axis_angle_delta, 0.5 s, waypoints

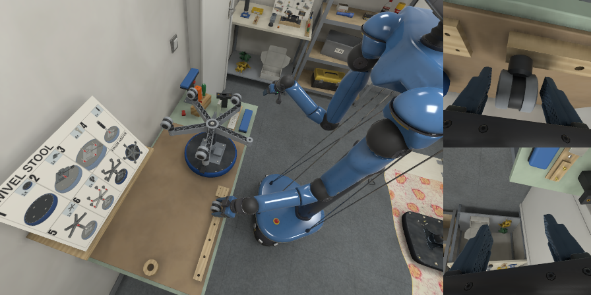R 366 -430 263, 23 -52 -82, 91 41 0, 72. L 536 321 64, 67 -5 -74, 8 100 0, 68. Base. Camera 508 678 1129, 7 -57 -82, -97 -22 7

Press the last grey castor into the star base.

right position: 0.0 0.0 0.0
left position: 0.0 0.0 0.0; gripper: 2.1
base: 0.0 0.0 0.0
